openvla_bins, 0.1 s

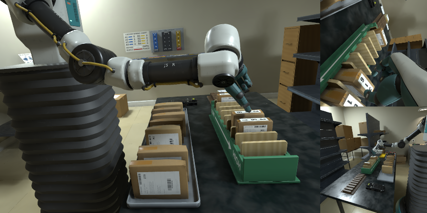R 245 -4 591, 58 79 20, 7 -29 95, 20, tips 15 22 124, 15 72 125, 6 43 73, -10 40 64, -21 39 58. Base. Camera 1093, -9 -95 -31

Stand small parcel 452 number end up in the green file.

113 126 131 127 130 123 22 128 125 128 128 131 128 128 128 130 128 128 129 128 128 129 128 128 128
